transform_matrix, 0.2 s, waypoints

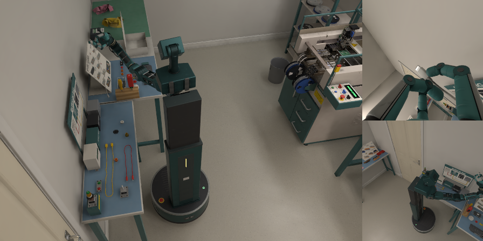R 504 416 1518, -51 77 38, -21 32 -92, 27, tips 0 30 106, 15 9 136, -15 9 136. Base. Camera -1235 347 2606, 63 -19 -75, -30 -95 -1
matrix: 0.836 -0.210 -0.506 0.504 0.548 0.322 0.772 0.416 0.000 -0.923 0.384 1.518; gripper: 0.027; thumb: 0.000 0.030 0.106; index: 0.015 0.009 0.136; middle: -0.015 0.009 0.136
base: 0.000 0.000 0.000

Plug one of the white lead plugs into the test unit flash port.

matrix: 0.837 -0.205 -0.507 0.497 0.547 0.322 0.772 0.417 0.005 -0.924 0.382 1.521; gripper: 0.023; thumb: 0.000 0.029 0.107; index: -0.014 -0.008 0.106; middle: 0.013 -0.007 0.106
